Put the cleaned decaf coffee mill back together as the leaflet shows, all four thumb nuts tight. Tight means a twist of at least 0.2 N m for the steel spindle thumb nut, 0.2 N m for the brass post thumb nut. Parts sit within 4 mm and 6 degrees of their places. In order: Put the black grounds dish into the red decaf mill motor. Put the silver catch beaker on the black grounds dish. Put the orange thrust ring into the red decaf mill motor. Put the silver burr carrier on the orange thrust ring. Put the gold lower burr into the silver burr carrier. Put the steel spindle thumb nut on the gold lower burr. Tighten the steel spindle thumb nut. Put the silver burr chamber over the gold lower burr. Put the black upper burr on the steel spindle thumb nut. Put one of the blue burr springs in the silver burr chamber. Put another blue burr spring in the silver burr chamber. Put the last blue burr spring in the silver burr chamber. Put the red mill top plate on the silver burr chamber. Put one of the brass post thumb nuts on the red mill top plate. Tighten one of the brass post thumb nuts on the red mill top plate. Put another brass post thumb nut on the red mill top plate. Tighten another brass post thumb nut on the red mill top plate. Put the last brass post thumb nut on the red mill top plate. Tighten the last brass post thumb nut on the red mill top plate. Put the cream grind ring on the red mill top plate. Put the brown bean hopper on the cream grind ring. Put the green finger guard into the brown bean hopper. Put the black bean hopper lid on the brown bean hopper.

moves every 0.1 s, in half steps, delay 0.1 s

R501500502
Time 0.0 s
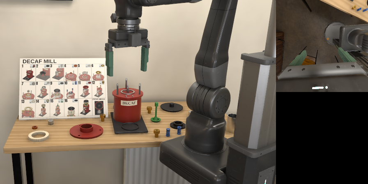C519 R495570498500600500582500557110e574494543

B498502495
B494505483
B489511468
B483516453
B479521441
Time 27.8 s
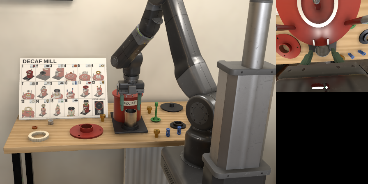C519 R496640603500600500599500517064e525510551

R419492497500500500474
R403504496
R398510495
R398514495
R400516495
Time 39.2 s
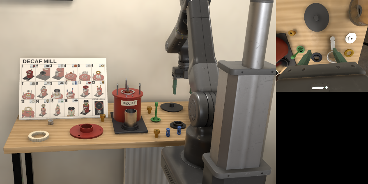C519 R562635646500600499599501517074e555516576

R600538519
R600536519
R599536518
R588542516
R570554511
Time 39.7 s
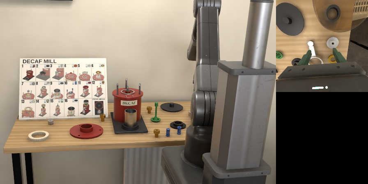C519 R590646652499600499599501517074e569524587

R545554507
R520540503
R504522499
R499508498
hold
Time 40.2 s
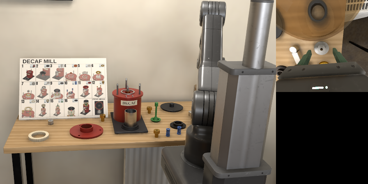C519 R601657654500600500599500517074e575533594

hold
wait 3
R496498498
hold
hold
hold
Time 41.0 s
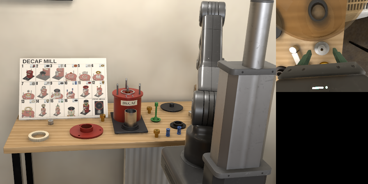C519 R600658654500600500599500517074e575533594

R498510497
R495522496
R496528498
R499526498500500500480
R499518498
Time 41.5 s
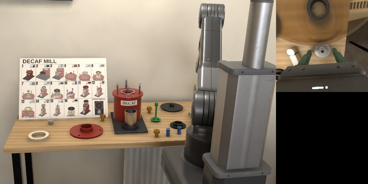C519 R600663654500600500599500517074e575535596

R499510498
hold
hold
R499498498502500499493
hold
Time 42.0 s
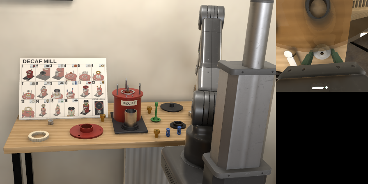C519 R600665654500600499599500517058e575537597

R498498497500500500492
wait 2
R499474498
R498448497
R484426494
R463420490
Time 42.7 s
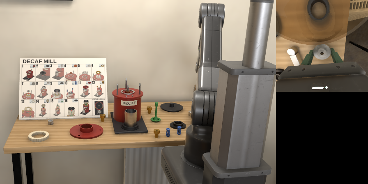C519 R600661654500600500599500517058e575534594

R435428485
R413442482
R403452479
R403454479
R403452479
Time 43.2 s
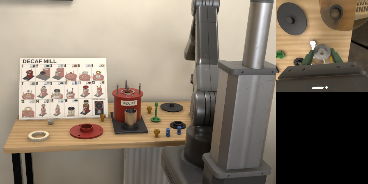C519 R581643650500600500599500517058e564521583

R400452478
R400454478
R403454479
R403454479
R403454479
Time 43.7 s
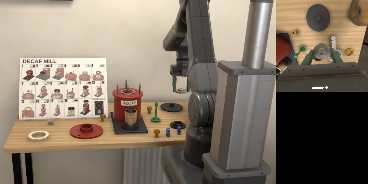C519 R555630644501600500599499517058e552513572

R403454479
R403452479
R402454477
R402456477
R400460478
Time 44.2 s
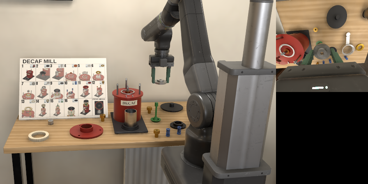C519 R528618638501600500599499517058e543509562

R399468479
R398480478
R400496478
R417516481
R442532485
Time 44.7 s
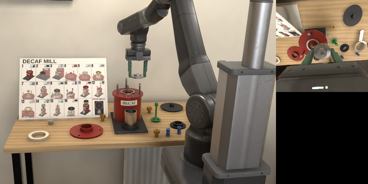C519 R503611633501600500599499517058e532509557

R470534492
R490528497
R500514497
R503504498
hold
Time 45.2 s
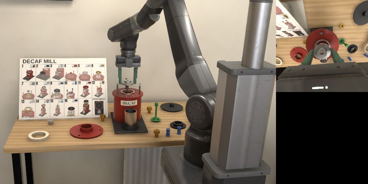C519 R492619631500600500599500517058e527512559

hold
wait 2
R504498499
R506498498
hold
hold
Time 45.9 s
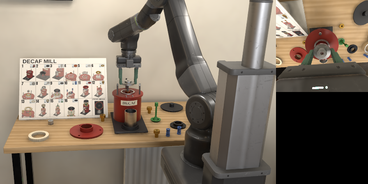C519 R493619631500600500599500517058e527512559

hold
R502500499
R502504499
R502508499
R502510499
R502508499
R502508496
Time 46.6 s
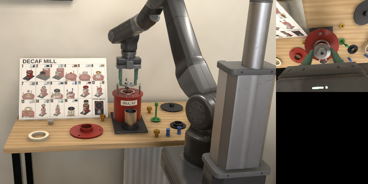C519 R493621631500600500599500517058e527513560

R502508496
R502508499
R502508499
R502508499
R502508499
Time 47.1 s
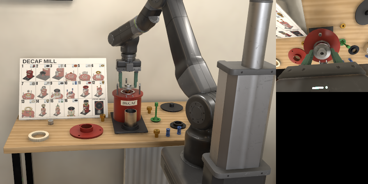C519 R493624631500600500599500517058e526514561

R502508499
R503508498
R503508498
R503508498
R503510498
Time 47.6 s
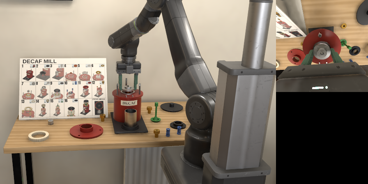C519 R493627631500600500599500517058e525515562

R503506498
hold
hold
R502502496500500500510
hold
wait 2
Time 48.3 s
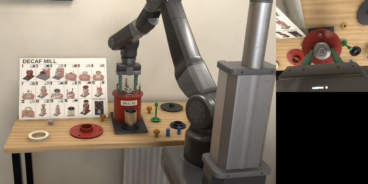C519 R493628631500600500599500517060e525515562

R502498499
hold
R502486499
R502468499
R502446499
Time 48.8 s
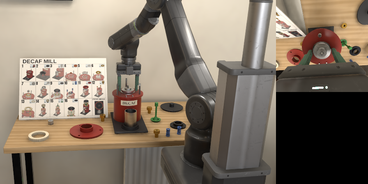C519 R493627631500600500599500517068e525515562

R504428499
R519428499500500500504
R542444497
R569468497
R595490498
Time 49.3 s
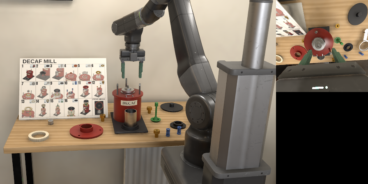C519 R499611631500600500599500517069e531509556

R608506496
R613512495
R610522495
R605532496
R603540495
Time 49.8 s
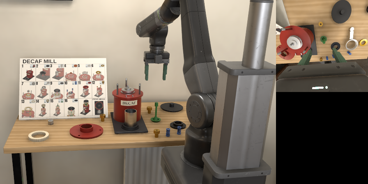C519 R527614630500600500599500517072e543505554

R603544495
R601546496
R601546496
R601546496
R601544496
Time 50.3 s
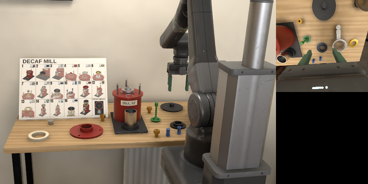C519 R552626630500600500599500517072e552506560

R601544496
R601546496
R601546496
R600544495
R600544495
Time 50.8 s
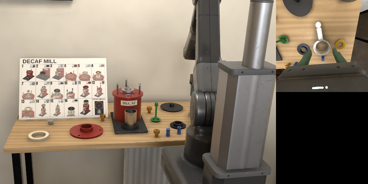C519 R582640630500600500599501517072e564511570

R599546498
R588552498
R565564495
R539562496
R516544498
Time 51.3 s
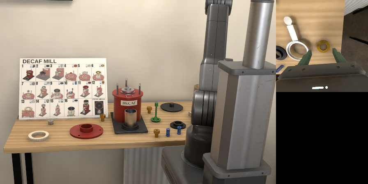C519 R605655629499600500599501517072e577520581

R502522499
R498508497
hold
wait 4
R496498498
hold
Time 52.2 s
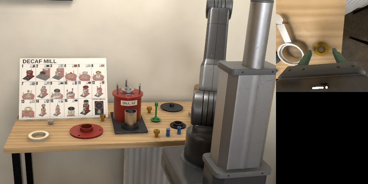C519 R606660630500600500599500517072e579524585

hold
hold
R496508498
R494516499
R494520499
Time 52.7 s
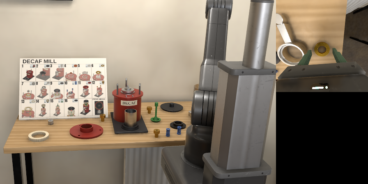C519 R605660629500600500599500517072e579524585

R498520497500500500479
R498514497
R499506498
hold
hold
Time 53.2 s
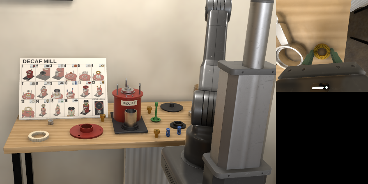C519 R605665630500600500599500517056e579527588

hold
R499500498500500500493
R499500498502500499504
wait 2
R499478498500500500500
R499452498
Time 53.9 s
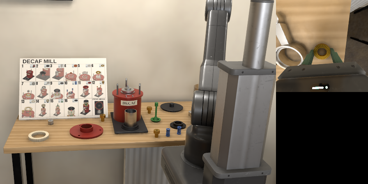C519 R605664629500600500599500517056e579527588

R489426498
R473416497
R447424499
R423442499
R407452501
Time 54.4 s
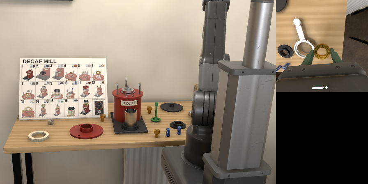C519 R599647630500600500599500517056e574516577

R404454500
R404454500
R404456500
R404456500
R404454500
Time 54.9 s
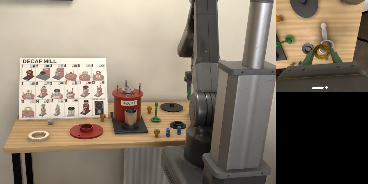C519 R571634630501600500599499517056e560509567

R404454500
R404456500
R404456500
R404456500
R404456500
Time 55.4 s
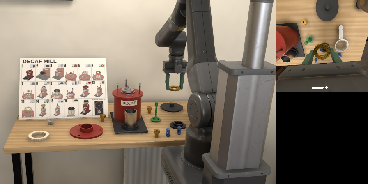C519 R544622630501600500599499517056e550506559

R404456500
R404458500
R402464501
R400476501
R398488502
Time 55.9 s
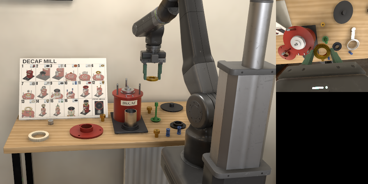C519 R521613630501600500599499517056e542505554

R400498501
R407508501
R430530499
R454548498
R480544500
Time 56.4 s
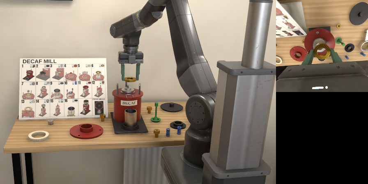C519 R494616631501600500599499517056e529510557

R496528498
R503512498
hold
hold
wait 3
R504498499
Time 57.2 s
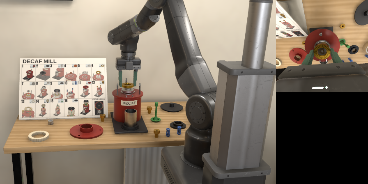C519 R492622631500600500599500517056e526513560

hold
R503498498
hold
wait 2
R503500498497500500500
R502504496496500501500
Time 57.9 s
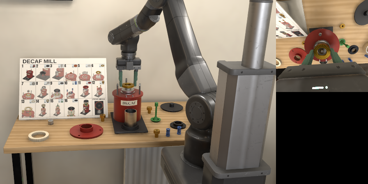C519 R493622631500600500599500517056e526513560

R502508499
R502508499
R502506499500500500500
R503506498
R503508498
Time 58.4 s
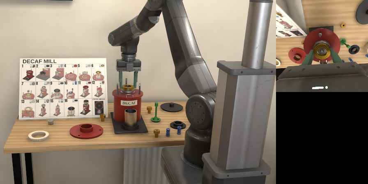C519 R493624631500600498599500517056e526514562

R502508499
hold
hold
hold
R502500496500500500510
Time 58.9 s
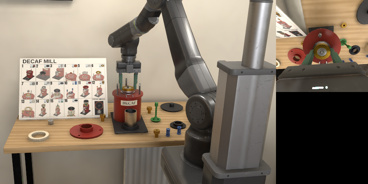C519 R493626631500600498599500517056e525515562

hold
hold
hold
hold
hold
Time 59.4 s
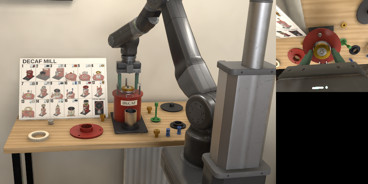C519 R493626630500600498599500517066e525515562

R503494500
R503478500
R502458499
R498440497
R489432495500500500473
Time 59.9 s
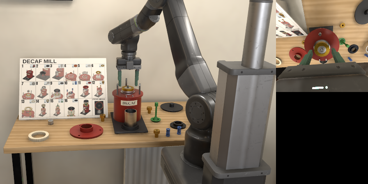C519 R493620630500600498599500517066e526513561

R464446491
R438468486
R414490480
R402504477
R396516476501500502500
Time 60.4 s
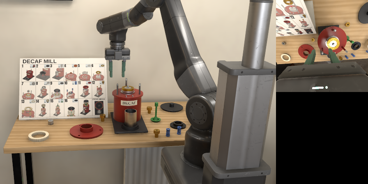C519 R477611627501600498599500517039e523513557

R399526476
R404540476
R408550478501500502500
R410554478
R412554480
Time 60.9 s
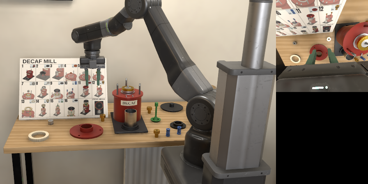C519 R450621621501600499599500517039e507523558

R412554480
R410556478501500502500
R410556478
R410554478
R412554480501500502500
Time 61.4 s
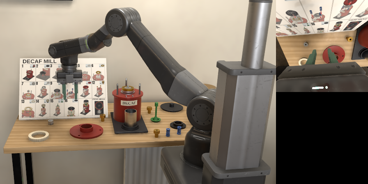C519 R425637616501600499599500517039e490539558

R414556480
R427564484
R443570487501500502500
R470556492
R492534496
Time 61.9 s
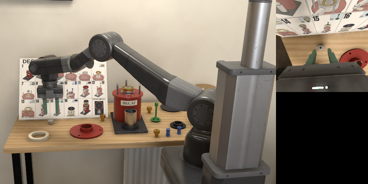C519 R405654611501600500599499517039e475561558

R502512499
hold
hold
hold
R503510498
R505520496
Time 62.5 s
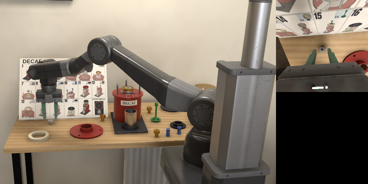C519 R405657611500600500599500517039e473565558

R502528496
R500526497500500500479
R502518499
R504508499
hold
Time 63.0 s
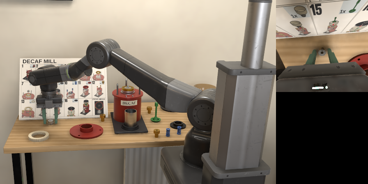C519 R405664611500600500599500517039e472568558

R502498499
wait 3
R503498498500500500490
hold
hold
R507474500500496500500
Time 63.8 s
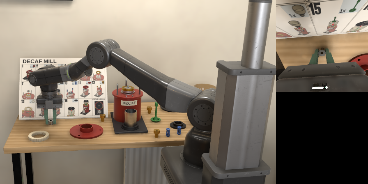C519 R405664611500600500599500517023e472568558

R516450501500488500500
R539432506501468502500
R563430512500448500500
R579430517500434500500
R586438517500430500500
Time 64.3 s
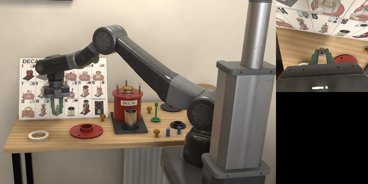C519 R415650613500600500590500545023e478555558

R588440516502428499500
R587440518502426499500
R587440518499426498500
R586440517499428498500
R586440517502428499500
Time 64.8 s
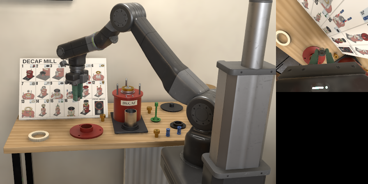C519 R438635619499600500541501591023e494535559

R588440516502426499500
R588440516499426498500
R587442518499428498500
R587442518500428500500
R586444517500426500500
